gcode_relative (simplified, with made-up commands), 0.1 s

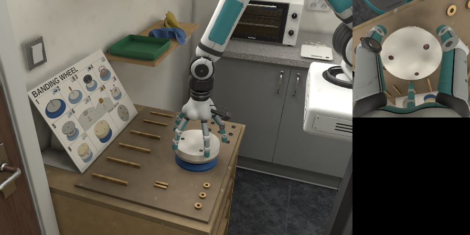R 467 100 947, 1 0 -100, 95 31 1, 158, tips 0 -87 147, 83 -27 146, 51 71 147, -51 70 147, -83 -27 146. Base. Camera 231 990 1562, 28 -81 -51, -94 -34 2

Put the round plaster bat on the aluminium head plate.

G91 G1 X0.4 Y0.1 Z13.5
